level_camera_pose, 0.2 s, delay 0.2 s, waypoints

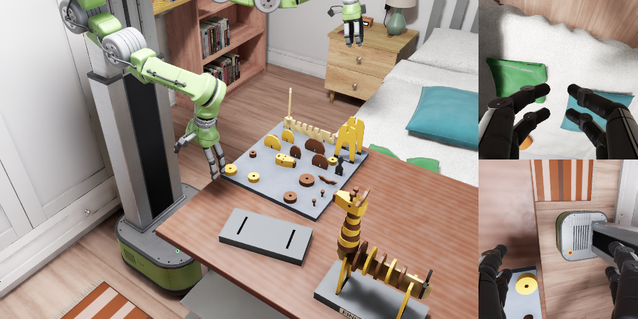R -138 766 977, -18 97 13, -77 -23 59, 126, tips 18 -74 147, 18 74 147, -18 74 147, -18 -74 147. L 432 658 1561, 22 97 -10, 38 1 93, 21, tips 18 19 147, 18 -18 146, -18 -18 146, -18 18 146. Base. Camera 855, -2 62 79, 100 3 0
R465691494482597513423477559126t500500500i500500500m500500500r500500500 L608664640522597490538501593021t500500500i500500500m500500500r500500500 B500500500

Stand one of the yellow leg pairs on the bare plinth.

R465692493483598514422478559126r500500501 L607663639522597491538500593022 B526417465
